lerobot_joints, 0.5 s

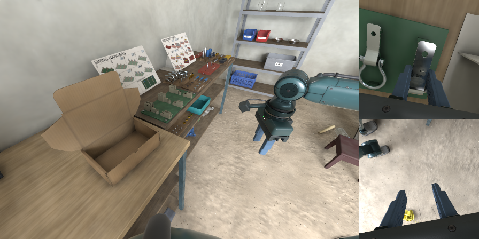R joints 106 68 -108 115 94 -84 -34, 403 -308 170, 0 1 -100, 98 -18 0, 44. L joints 61 113 -90 87 104 -64 -67, 187 672 89, 0 0 -100, -61 -79 0, 26. Torso joints 418. Base. Camera 114 -10 537, 77 -9 -63, -12 -99 0
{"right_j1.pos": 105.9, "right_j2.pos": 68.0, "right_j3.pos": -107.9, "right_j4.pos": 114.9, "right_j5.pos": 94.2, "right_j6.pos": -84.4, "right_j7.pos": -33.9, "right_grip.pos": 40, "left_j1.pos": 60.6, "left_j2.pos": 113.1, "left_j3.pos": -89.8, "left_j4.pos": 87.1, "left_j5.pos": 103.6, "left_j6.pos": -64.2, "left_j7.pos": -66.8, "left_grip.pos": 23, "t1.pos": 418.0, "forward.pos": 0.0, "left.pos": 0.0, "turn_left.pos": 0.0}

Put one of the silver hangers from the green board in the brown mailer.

{"right_j1.pos": 105.9, "right_j2.pos": 68.1, "right_j3.pos": -107.9, "right_j4.pos": 115.0, "right_j5.pos": 94.2, "right_j6.pos": -84.3, "right_j7.pos": -33.9, "right_grip.pos": 40, "left_j1.pos": 59.0, "left_j2.pos": 105.9, "left_j3.pos": -71.7, "left_j4.pos": 88.2, "left_j5.pos": 98.5, "left_j6.pos": -78.8, "left_j7.pos": -55.4, "left_grip.pos": 16, "t1.pos": 418.1, "forward.pos": 0.1, "left.pos": 0.0, "turn_left.pos": 0.0}
